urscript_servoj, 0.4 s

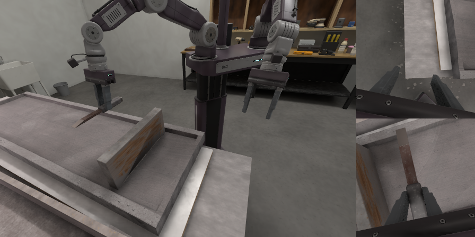R joints 78 53 64 5 53 -32, 191 -704 242, 11 -14 -98, -76 -65 1, 31. L joints -39 50 80 19 27 -36, 471 -195 224, 22 -36 -91, -86 -51 0, 70. Torso joints 894. Camera 832 -608 540, -79 26 -56, 35 93 -7
servoj([1.3601, 0.9247, 1.1230, 0.0959, 0.9331, -0.5524]) # right
rq_move(184) # right
servoj([-0.6761, 0.8748, 1.4027, 0.3330, 0.4730, -0.6319]) # left
rq_move(93) # left
set_torso([0.894])

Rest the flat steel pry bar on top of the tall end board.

servoj([1.1818, 0.7569, 1.4457, 0.0887, 0.7758, -0.4266]) # right
rq_move(254) # right
servoj([-0.6765, 0.8746, 1.4036, 0.3342, 0.4720, -0.6328]) # left
